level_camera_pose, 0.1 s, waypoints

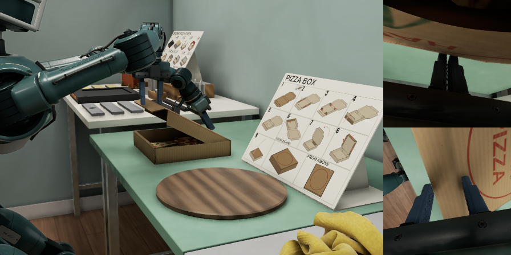R -126 221 1352, -1 100 0, 93 1 37, 43. L 67 343 1527, 49 85 20, -37 0 93, 4. Base. Camera 1198, 0 22 98, 100 0 0
R468555588499600500593501537043 L517586632549585520463500593004 B500500500

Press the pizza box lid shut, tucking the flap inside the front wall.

R471566588512599505592487536043 L516587631549585520462500593007
